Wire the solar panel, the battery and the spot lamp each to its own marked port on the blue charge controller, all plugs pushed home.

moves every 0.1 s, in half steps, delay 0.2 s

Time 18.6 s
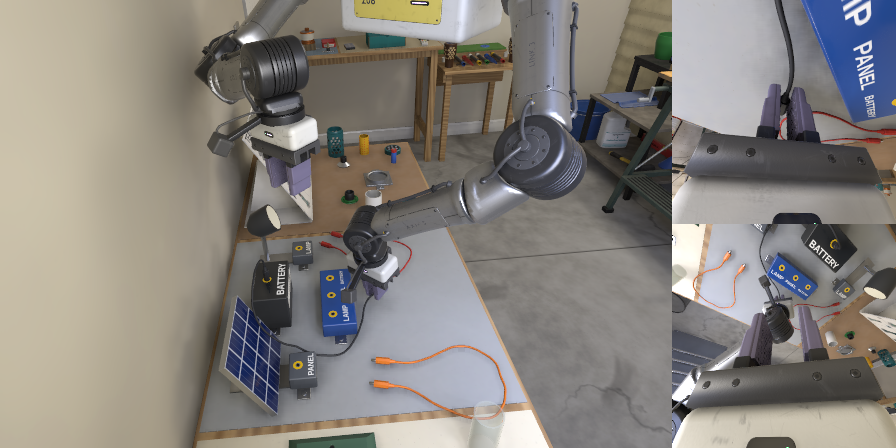C534 R471585401500600500425500566032e437558473 L505662425503600503426500567011e564572390

L466464508450508546500
L465468510452508547500
L461470512451510549500
L458470513451510549500
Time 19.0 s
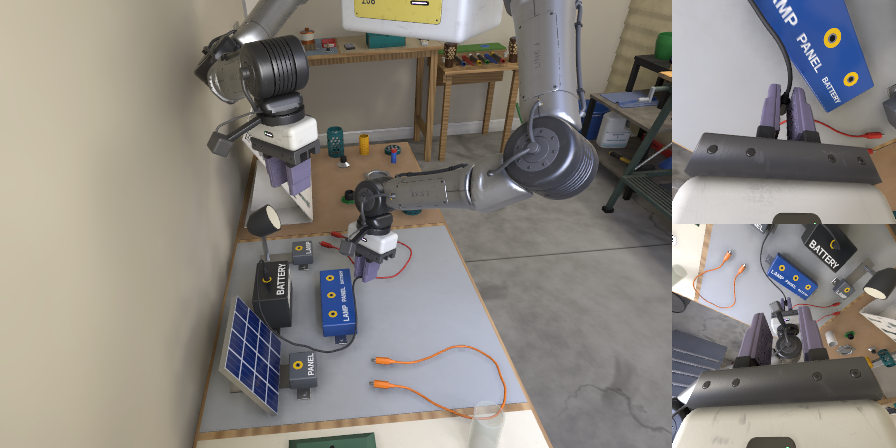C534 R471585401500600500425500566032e437558473 L499655427474593473429500570011e567575393

L458472516453510550500
L458474520455512550500
L458478520457514551500e479530539
L458484523459516552500e472528539
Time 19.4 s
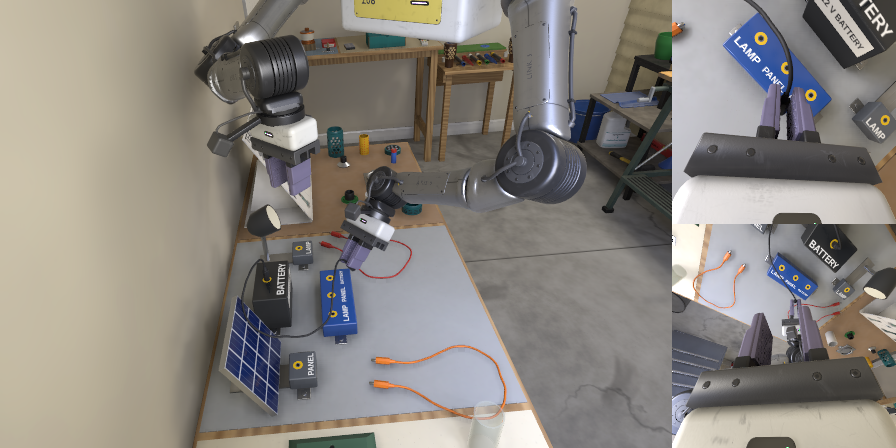C534 R471585401500600500425500566032e437558473 L490649430442564449434500575011e566583400

L461492522463516550500e471528541
L471516519475514534500
L480534513487510516500
L491528506495506504500
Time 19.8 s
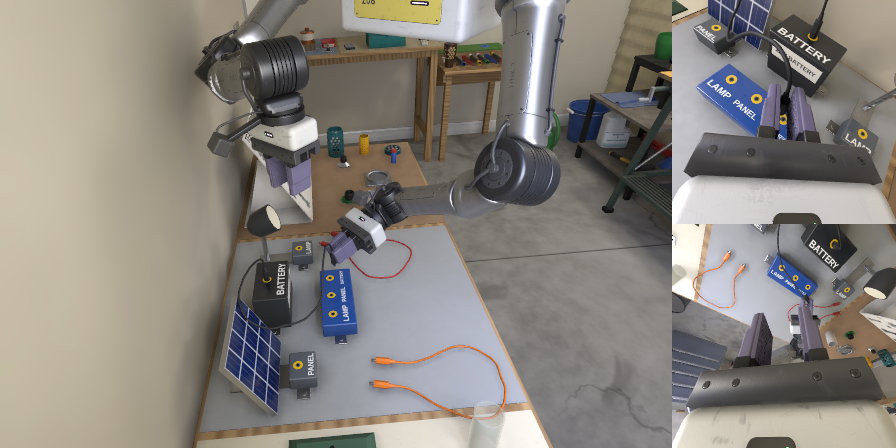C534 R471585401500600500425500566032e437558473 L482648435421527445443500582011e560588409

hold
hold
hold
hold
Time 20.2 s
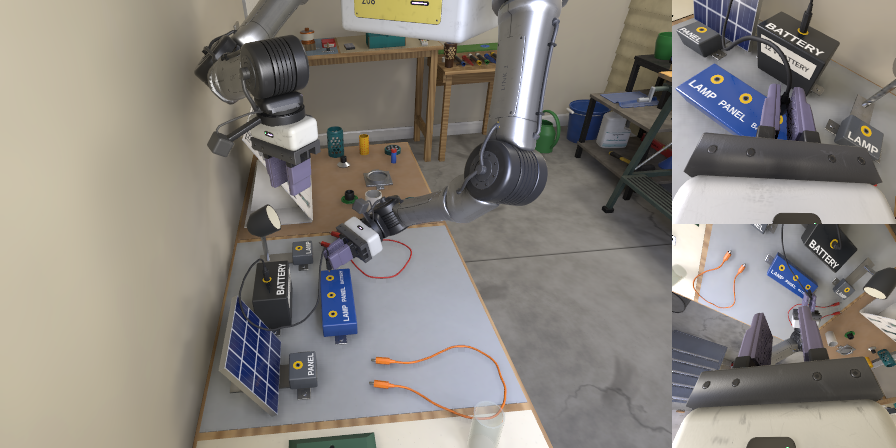C534 R471585401500600500425500566032e437558473 L481652436419524447445500584011e559590411

L498502499
L498510499
L498518499
L498520499
L501520498
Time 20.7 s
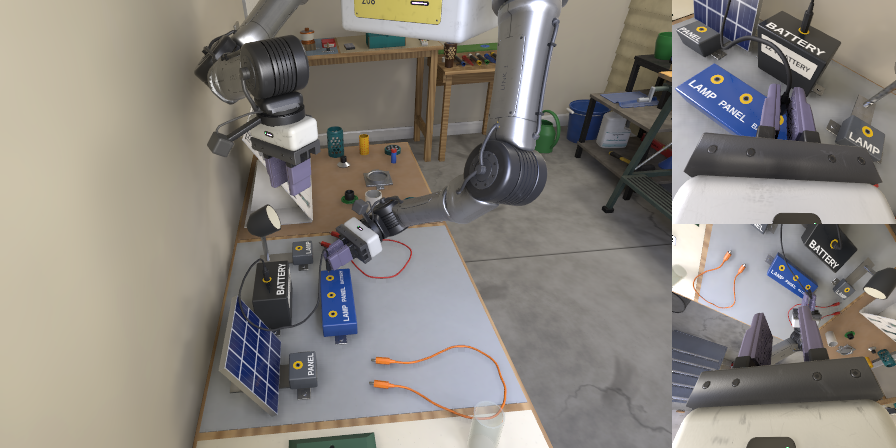C534 R471585401500600500425500566032e437558473 L481653436419524447445500584011e559591412

L503518499
L506516502
L506516502
L508520503
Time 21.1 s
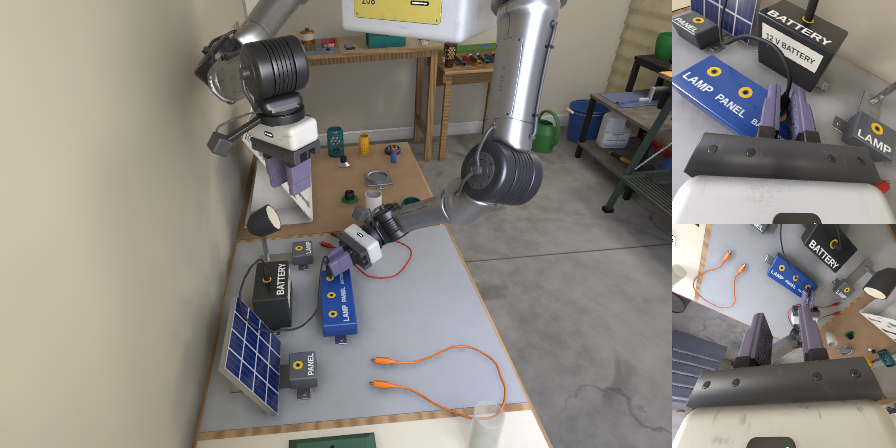C534 R471585401500600500425500566032e437558473 L481657435419524447445500584011e558592414

L509524501
L511526502
L511520502
L511520502
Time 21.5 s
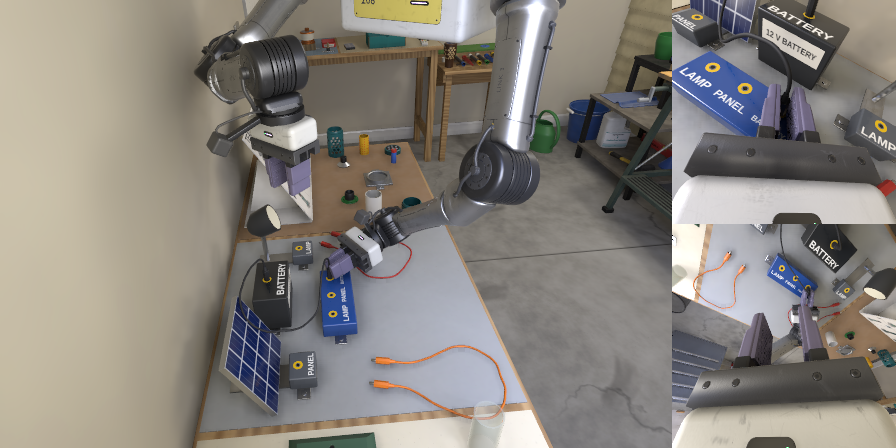C534 R471585401500600500425500566032e437558473 L481659435418522446445500584012e558593416

hold
hold
L506508502
L500500500
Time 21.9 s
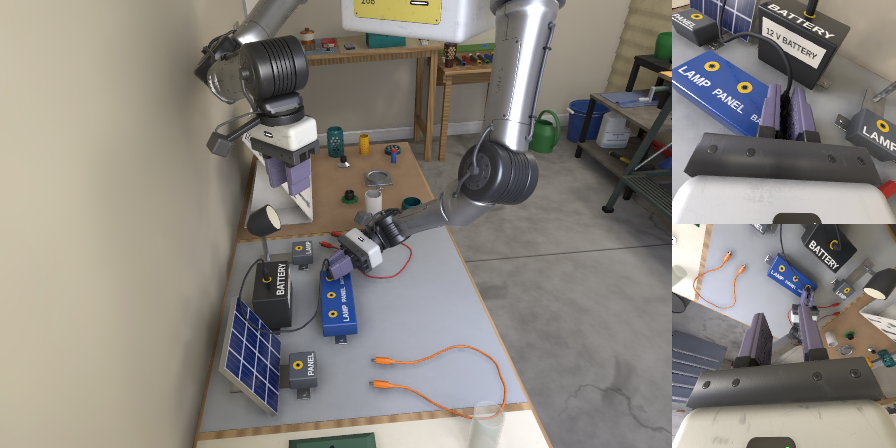C534 R471585401500600500425500566032e437558473 L481659435418521446445500584012e558593416

L500498500
hold
hold
hold
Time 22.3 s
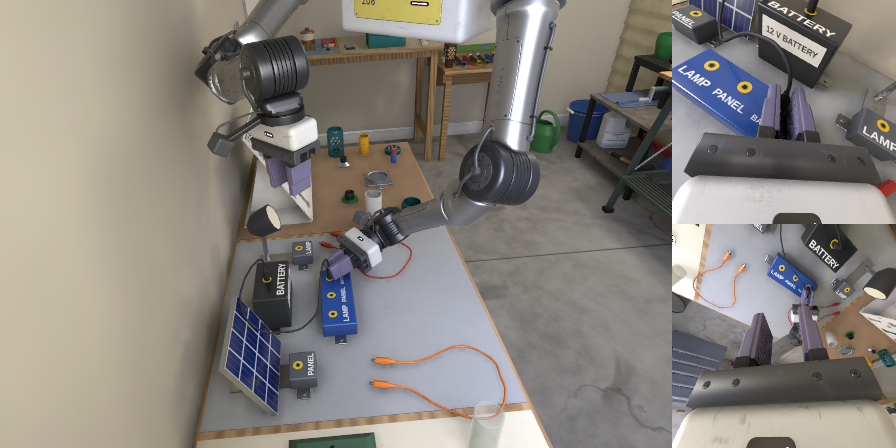C534 R471585401500600500425500566032e437558473 L481659435419524447445500584011e558592415

L500498500500500500514
hold
hold
hold
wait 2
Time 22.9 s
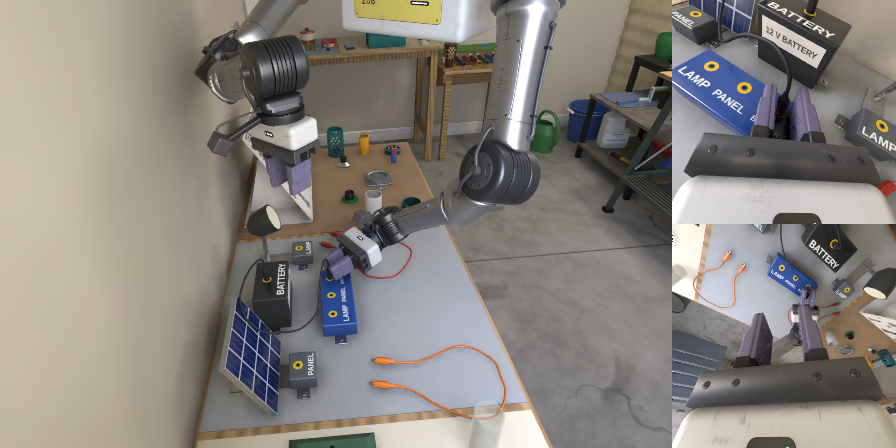C534 R471585401500600500425500566032e437558473 L481659435419524447445500584026e558592415

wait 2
L520486520500500500507
L538472540504498501500e522500495
L541468554521484502500e524506504
L526468551538470501500e521514519
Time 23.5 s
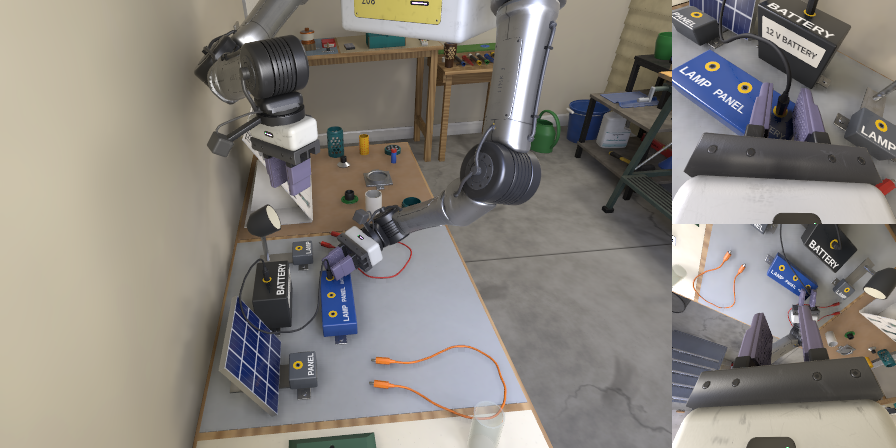C534 R471585401500600500425500566032e437558473 L483657438419524447445500583025e561592415

L512474544549460501500
L506482535554458502500
L501488532555456500500
L498492532555456500500
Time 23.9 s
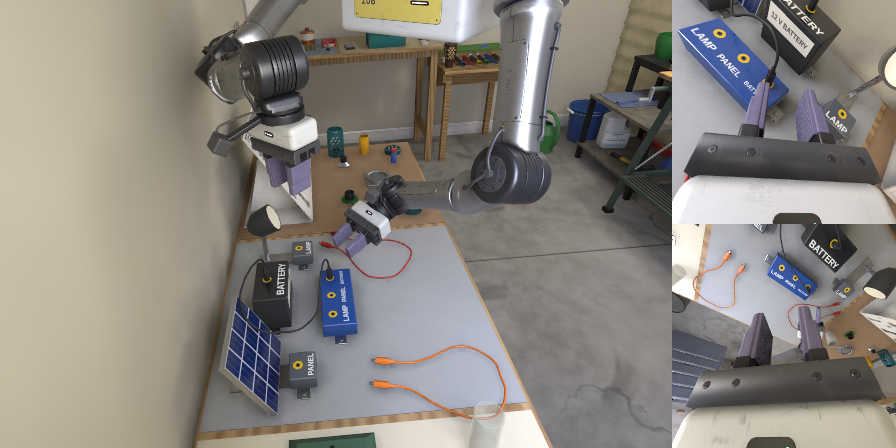C534 R471585401500600500425500566032e437558473 L489651448432541439428478565032e565595420

L493494532554456502500
L492494533554458502500
L492496533555458500500
L491498532555458500500e501512534
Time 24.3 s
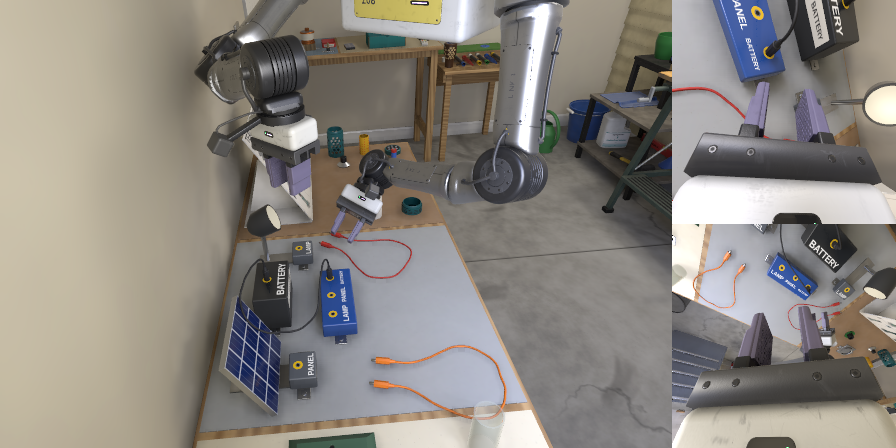C534 R471585401500600500425500566032e437558473 L488649455452565442413458526032e567599428

L488500533554456502500e500512533
L487502534554456502500
L488506533555458500500
L488508533555458500500
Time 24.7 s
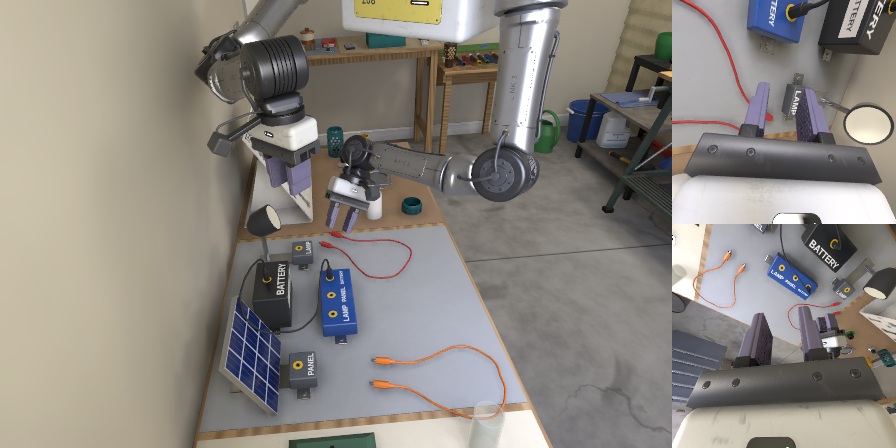C534 R471585401500600500425500566032e437558473 L485649463469587463413458473032e568602435

L487510530555458500500
L487512530554456502500
L486516529554456502500
L487522527551460503500
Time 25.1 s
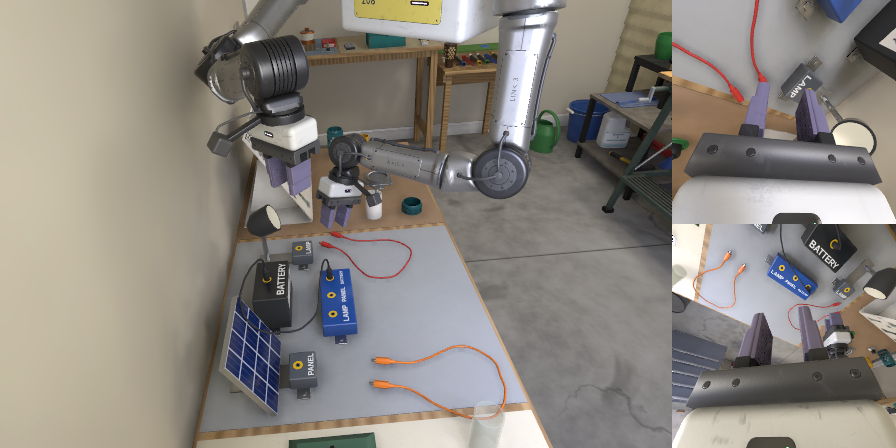C534 R471585401500600500425500566032e437558473 L483650469475596489426474438032e570604443

L488534521538470501500
L490542515523482501500
L493530510512492501500
hold
